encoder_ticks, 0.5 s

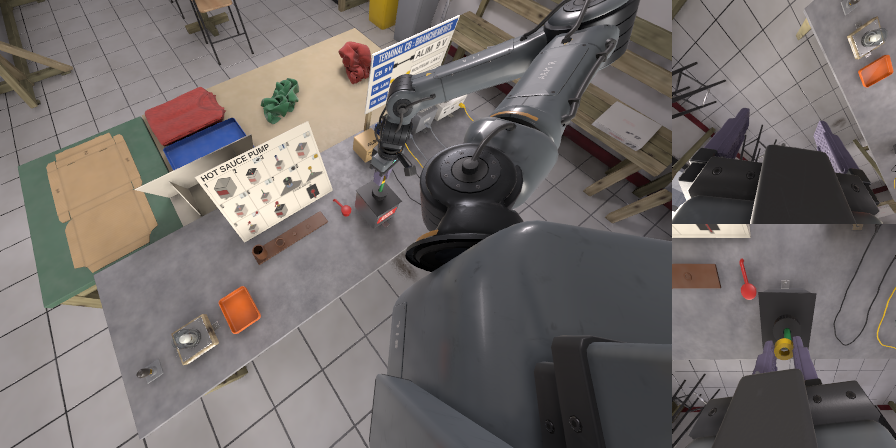R joints 70 125 -106 127 -57 -9 121, 112 -544 1055, 0 0 -100, -56 -83 0, 26. L joints -28 130 30 117 -69 28 142, 424 358 1284, 0 0 -100, 0 -100 0, 94. Torso joints 766. Base. Head -79 66. Camera 171 -59 1716, 8 -40 -91, -98 -19 0
2847,3474,839,3495,1400,1940,3426,26,1726,3525,2389,3375,1265,2367,3664,94,766,0,0,2048,1148,2796

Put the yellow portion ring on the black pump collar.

2848,3450,762,3463,1472,1914,3396,0,1726,3524,2389,3376,1265,2367,3664,94,766,0,0,2048,1148,2796
